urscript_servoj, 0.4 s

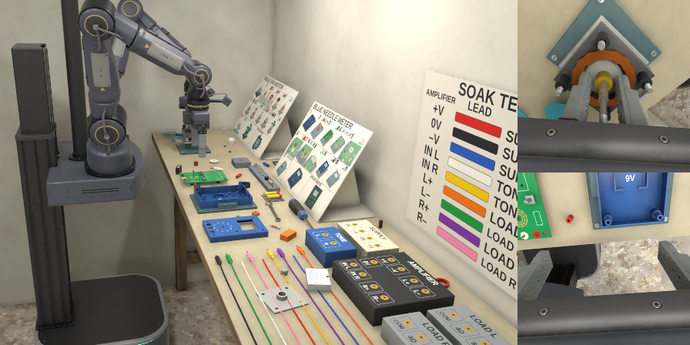R joints 6 -2 -2 121 -23 60 4, 321 -300 168, 0 0 -100, 0 -100 0, 110. L joints -2 20 1 115 -27 50 -30, 395 216 103, 0 0 -100, -79 -61 0, 25. Torso joints 477. Base. Camera 34 -1836 646, 28 90 -34, 96 -29 3
servoj([0.1052, -0.0325, -0.0321, 2.1058, -0.4017, 1.0554, 0.0616]) # right
rq_move(0) # right
servoj([-0.0379, 0.3468, 0.0241, 2.0102, -0.4772, 0.8679, -0.5222]) # left
rq_move(198) # left
set_torso([0.477])
set_base([0.000, 0.000, 0.0000])

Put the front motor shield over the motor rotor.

servoj([-0.0856, 0.2054, 0.0733, 1.8991, -0.4010, 1.1296, -0.5625]) # left
